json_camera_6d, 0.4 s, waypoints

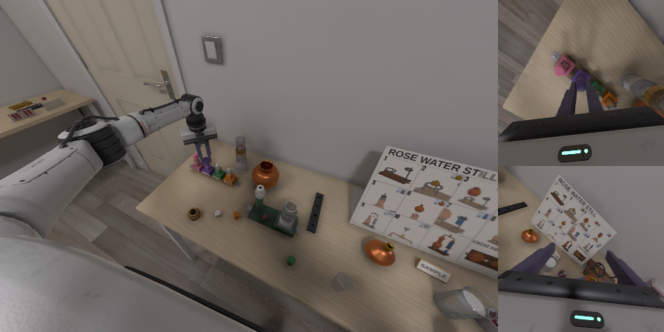R 573 200 202, 27 -18 95, 91 -27 -31, 128. L -193 -27 746, 0 70 71, 93 -26 26, 22. Base. Head 20 46. Camera 1341, 0 -70 -72
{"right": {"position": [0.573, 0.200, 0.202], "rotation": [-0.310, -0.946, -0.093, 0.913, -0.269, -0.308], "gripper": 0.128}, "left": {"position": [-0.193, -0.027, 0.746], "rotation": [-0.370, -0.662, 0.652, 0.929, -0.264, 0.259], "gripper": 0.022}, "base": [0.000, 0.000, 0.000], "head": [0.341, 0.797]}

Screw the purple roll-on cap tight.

{"right": {"position": [0.573, 0.200, 0.202], "rotation": [-0.311, -0.946, -0.093, 0.912, -0.270, -0.308], "gripper": 0.128}, "left": {"position": [-0.194, -0.026, 0.746], "rotation": [0.179, -0.702, 0.689, 0.984, 0.127, -0.126], "gripper": 0.012}, "base": [0.000, 0.000, 0.000], "head": [0.340, 0.797]}
